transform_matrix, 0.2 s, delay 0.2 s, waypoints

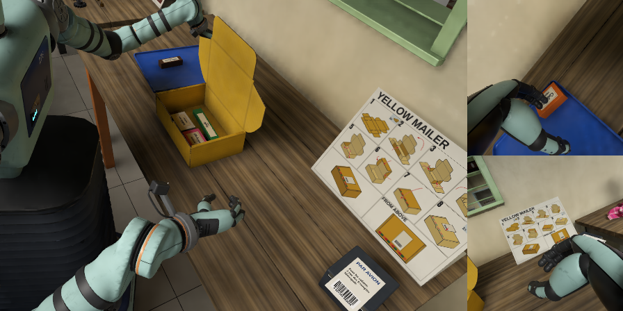R 477 -235 223, 23 88 -42, 97 -26 0, 26, tips 13 20 104, 18 58 105, 4 59 105. L 518 528 84, -5 -7 -100, -96 -25 7, 62, tips 13 -1 105, 18 -76 105, 3 -77 106. Base. Camera 385 -657 776, 16 69 -70, 99 -11 12
right matrix: 0.112 0.966 0.232 0.477 0.410 -0.258 0.875 -0.235 0.905 -0.003 -0.424 0.223; gripper: 0.026; thumb: 0.013 0.020 0.104; index: 0.018 0.058 0.105; middle: 0.004 0.059 0.105
left matrix: 0.258 -0.965 -0.050 0.518 -0.965 -0.255 -0.067 0.528 0.052 0.066 -0.996 0.084; gripper: 0.062; thumb: 0.013 -0.001 0.105; index: 0.018 -0.076 0.105; middle: 0.003 -0.077 0.106
base: 0.000 0.000 0.000

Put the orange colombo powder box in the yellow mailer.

right matrix: 0.111 0.966 0.232 0.477 0.408 -0.257 0.876 -0.236 0.906 -0.003 -0.423 0.223; gripper: 0.025; thumb: 0.013 0.021 0.104; middle: 0.004 0.058 0.105
left matrix: 0.239 -0.971 -0.002 0.589 -0.971 -0.239 0.000 0.550 -0.001 0.002 -1.000 0.074; thumb: 0.012 -0.002 0.105
